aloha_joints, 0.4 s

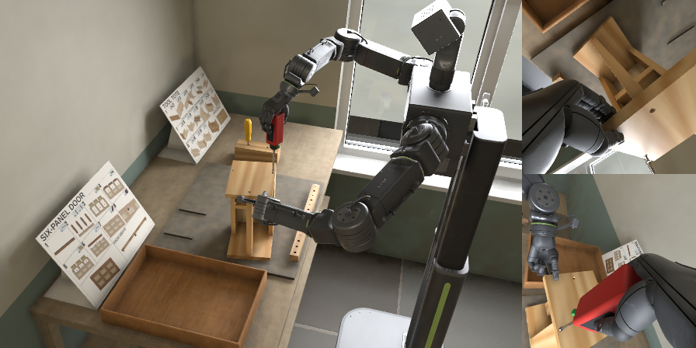R joints 98 24 -89 100 80 -57 32, 509 63 1286, 0 7 -100, 64 77 5, 36, tips 7 15 103, 15 62 105, 4 65 105, -12 57 101, -24 60 92. L joints 53 62 -75 93 127 -46 101, 507 184 1104, 20 -98 0, 0 0 100, 9, tips 13 -27 104, 20 -49 106, 6 -49 105, -9 -36 47, -18 -35 42. Torso joints 936. Base. Camera 175 1445 2134, 21 -78 -58, -96 -28 2
[0.917, 1.088, -1.314, 1.615, 2.214, -0.795, 1.770, 0.11, 0.013, -0.027, 0.104, 0.020, -0.049, 0.106, 0.006, -0.049, 0.105, -0.009, -0.036, 0.047, -0.018, -0.035, 0.042, 1.713, 0.417, -1.553, 1.746, 1.401, -0.987, 0.560, 0.45, 0.007, 0.015, 0.103, 0.015, 0.062, 0.105, 0.004, 0.065, 0.105, -0.012, 0.057, 0.101, -0.024, 0.060, 0.092, 0.936, 0.000, 0.000, 0.000]

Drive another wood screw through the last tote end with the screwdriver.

[0.919, 1.088, -1.312, 1.615, 2.217, -0.799, 1.770, 0.00, 0.021, -0.072, 0.071, 0.012, -0.016, 0.084, 0.003, -0.023, 0.088, -0.009, -0.036, 0.047, -0.018, -0.035, 0.043, 1.693, 0.417, -1.569, 1.747, 1.380, -0.975, 0.572, 0.26, 0.017, 0.062, 0.080, 0.017, 0.033, 0.094, 0.004, 0.048, 0.100, -0.010, 0.052, 0.100, -0.024, 0.060, 0.092, 0.936, 0.000, 0.000, 0.000]
